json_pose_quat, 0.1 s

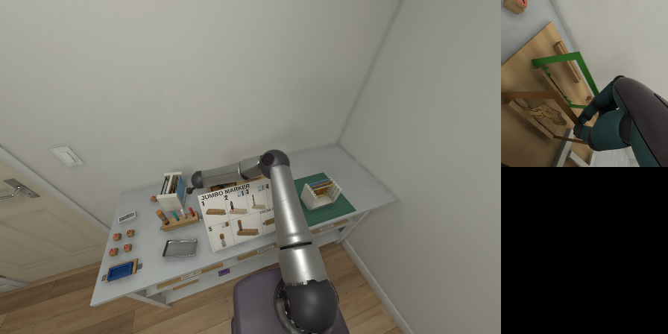R 644 206 119, 4 -52 -85, 99 14 -4, 0, tips 15 40 124, 16 53 126, 7 44 67, -10 41 61, -21 39 56. Base. Camera 24 143 857, 70 -11 -71, -15 -99 0
{"arm": {"position": [0.644, 0.206, 0.119], "rotation": [0.192, 0.626, 0.731, -0.191], "gripper": 0.000, "thumb": [0.015, 0.040, 0.124], "index": [0.016, 0.053, 0.126], "middle": [0.007, 0.044, 0.067], "ring": [-0.010, 0.041, 0.061], "little": [-0.021, 0.039, 0.056]}, "base": [0.000, 0.000, 0.000]}

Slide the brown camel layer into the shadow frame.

{"arm": {"position": [0.642, 0.206, 0.144], "thumb": [0.016, 0.045, 0.123], "index": [0.017, 0.048, 0.124], "ring": [-0.011, 0.041, 0.060], "little": [-0.020, 0.039, 0.056]}}
